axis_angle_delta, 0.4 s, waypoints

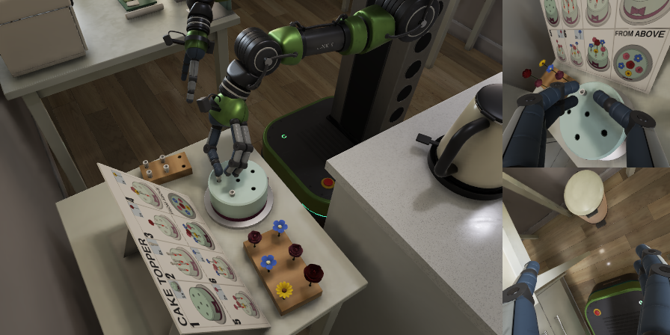R 512 -112 28, 36 13 -92, -36 -89 -27, 126, tips 0 -75 146, 12 74 147, -12 74 147. L 604 260 114, 47 66 -58, 43 -75 -51, 19, tips 0 18 145, 12 -18 146, -12 -18 147. Base. Camera 830 725 730, -34 -55 -77, -85 53 0

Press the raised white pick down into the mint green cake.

right position: 0.0 0.0 0.0; index: 0.0 0.0 0.0; middle: 0.0 0.0 0.0
left position: 0.1 0.0 -0.1; rotation: -0.05 1.00 -0.08 0.2; gripper: 2.3; thumb: 0.0 0.4 0.1; index: 0.0 0.0 0.0; middle: 0.0 0.1 0.0
base: 0.0 0.0 0.0
